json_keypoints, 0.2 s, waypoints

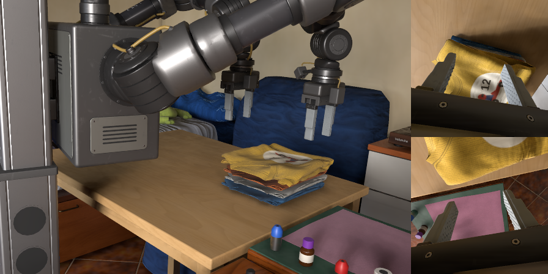R 512 -249 967, -1 2 -100, 97 24 0, 67. L 453 1 966, 0 0 -100, 97 25 0, 67. Base. Camera -238 -967 1193, 50 83 -24, 86 -51 5
{"right": {"points": [513.0, -251.0, 1087.1, 470.1, -259.3, 967.2, 554.5, -238.5, 967.1]}, "left": {"points": [452.5, 1.3, 1085.8, 494.6, 11.6, 965.9, 410.7, -10.0, 965.8]}, "base": [0.0, 0.0, 0.000]}

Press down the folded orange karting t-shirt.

{"right": {"points": [494.6, -265.3, 1057.1, 456.7, -270.2, 937.2, 530.3, -252.0, 937.2]}, "left": {"points": [436.8, 11.7, 1055.8, 472.5, 20.4, 935.4, 398.4, 1.5, 936.3]}, "base": [0.1, 0.0, 0.001]}
